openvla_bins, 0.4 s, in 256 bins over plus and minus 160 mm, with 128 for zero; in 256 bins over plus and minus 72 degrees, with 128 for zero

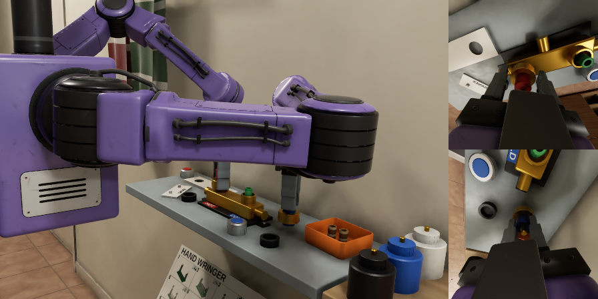R 135 106 878, -3 98 21, 35 -18 92, 24. L -8 75 1023, -3 98 21, 15 21 -97, 55. Base. Camera 347, 3 -98 -21

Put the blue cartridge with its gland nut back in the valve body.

128 128 128 128 128 128 40 128 128 128 130 45 110 150 128 128 128
